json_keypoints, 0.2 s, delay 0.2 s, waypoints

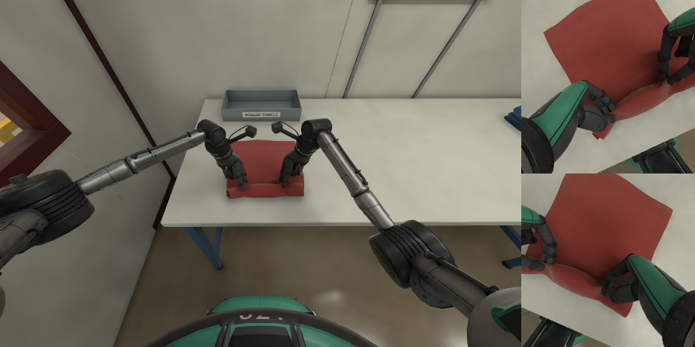R 496 -79 829, -57 28 -77, 81 2 -59, 1, tips 13 37 125, 22 51 126, 6 54 125, -10 42 56, -22 42 51. L 484 62 827, -57 -26 -78, -81 3 58, 3, tips 16 -37 124, 24 -55 124, 6 -55 124, -10 -43 56, -22 -42 51. Base. Head 0 46. Camera 114 0 1340, 64 0 -77, 0 -100 0
{"right": {"points": [564.3, -112.3, 922.3, 487.7, -79.4, 835.4, 504.3, -78.9, 823.4], "thumb": [13.4, 37.4, 124.9], "index": [22.4, 51.5, 125.9], "middle": [6.3, 54.3, 124.9], "ring": [-10.4, 42.4, 56.0], "little": [-21.9, 41.7, 51.1]}, "left": {"points": [551.8, 92.4, 921.3, 474.2, 62.1, 834.1, 493.3, 61.4, 820.5], "thumb": [15.8, -36.5, 124.3], "index": [23.5, -54.9, 124.0], "middle": [6.1, -55.0, 124.1], "ring": [-10.0, -42.8, 56.3], "little": [-21.7, -41.5, 51.2]}, "base": [0.0, 0.0, 0.000], "head": [-0.001, 0.799]}

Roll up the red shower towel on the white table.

{"right": {"points": [566.2, -112.4, 925.4, 480.0, -79.6, 845.4, 516.1, -78.7, 819.3], "thumb": [15.4, 26.1, 124.3], "index": [23.7, 67.5, 126.0], "middle": [6.2, 67.5, 125.4], "ring": [-10.3, 40.1, 65.5], "little": [-21.3, 39.6, 57.4]}, "left": {"points": [553.6, 92.4, 924.9, 468.0, 62.5, 843.2, 503.7, 61.3, 818.0], "thumb": [14.8, -26.7, 124.1], "index": [23.9, -66.8, 125.4], "middle": [6.4, -67.2, 125.1], "ring": [-9.9, -40.2, 61.6], "little": [-21.2, -39.0, 56.4]}, "base": [0.4, 0.0, 0.000], "head": [0.009, 0.798]}
